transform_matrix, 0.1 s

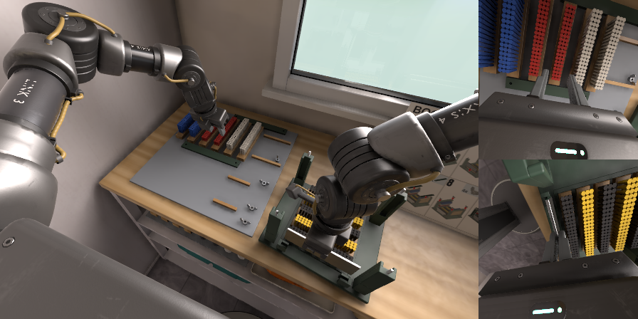R 372 -55 103, 0 0 -100, 99 -16 0, 5. L 650 332 91, 34 -3 -94, -6 -100 1, 38. Base. Camera 123 30 629, 61 25 -76, 38 -93 0
right matrix: 0.160 0.987 0.000 0.372 0.987 -0.160 -0.002 -0.055 -0.002 0.000 -1.000 0.103; gripper: 0.005
left matrix: 0.938 -0.058 0.342 0.650 -0.053 -0.998 -0.026 0.332 0.342 0.006 -0.940 0.091; gripper: 0.038
base: 0.000 0.000 0.000

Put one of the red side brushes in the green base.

right matrix: 0.160 0.987 -0.002 0.370 0.987 -0.160 -0.009 -0.054 -0.009 -0.001 -1.000 0.103; gripper: 0.000
left matrix: 0.939 -0.058 0.340 0.651 -0.054 -0.998 -0.022 0.333 0.341 0.002 -0.940 0.090
